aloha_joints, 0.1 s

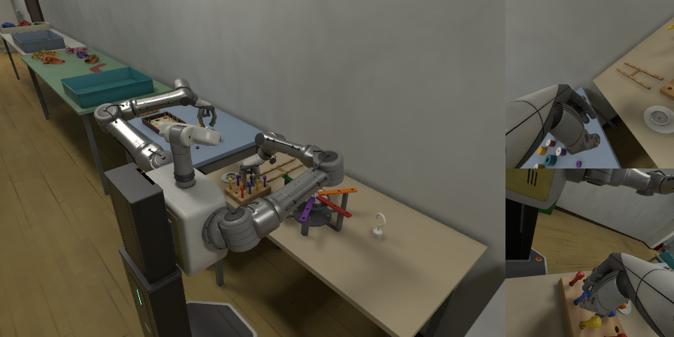R joints 98 27 -76 102 127 -59 -49, 447 157 88, 0 0 -100, -71 71 0, 11, tips 16 36 135, 25 64 136, 7 62 136, -11 43 68. L joints 101 121 -84 125 98 -64 25, 473 522 247, 0 0 -100, -100 4 0, 28, tips 15 -28 134, 26 -73 136, 7 -73 135, -11 -43 71. Torso joints 563. Base. Camera -362 -841 952, 54 66 -52, 77 -64 -1
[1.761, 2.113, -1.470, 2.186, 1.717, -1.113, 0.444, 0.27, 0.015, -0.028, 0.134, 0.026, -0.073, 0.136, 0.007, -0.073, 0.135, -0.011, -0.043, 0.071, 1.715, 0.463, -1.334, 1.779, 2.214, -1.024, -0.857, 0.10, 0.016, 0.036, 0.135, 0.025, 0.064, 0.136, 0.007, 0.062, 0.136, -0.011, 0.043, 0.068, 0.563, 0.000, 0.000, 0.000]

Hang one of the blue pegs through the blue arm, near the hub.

[1.761, 2.113, -1.470, 2.187, 1.717, -1.113, 0.444, 0.28, 0.015, -0.029, 0.134, 0.026, -0.073, 0.136, 0.007, -0.072, 0.135, -0.011, -0.043, 0.071, 1.715, 0.463, -1.335, 1.779, 2.214, -1.024, -0.857, 0.00, 0.016, 0.039, 0.135, 0.025, 0.063, 0.135, 0.007, 0.060, 0.135, -0.011, 0.043, 0.069, 0.563, 0.000, 0.000, 0.000]
